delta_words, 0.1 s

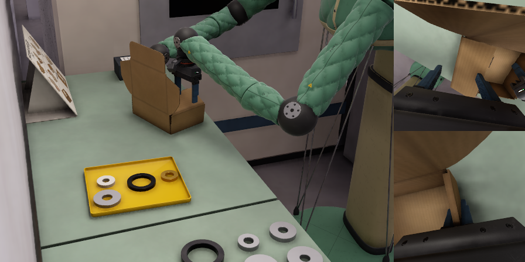R -201 856 1842, -27 93 -24, -66 -1 75, 9. L -32 743 1686, 0 100 0, -66 0 75, 80. Base. Camera 875, 0 47 88, 100 -1 0

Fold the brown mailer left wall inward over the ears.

R right 1 down 9 near 1 tipnear 1 tipleft 1 close 2 L left 2 down 19 away 2 tipaway 0 open 3 B500500500
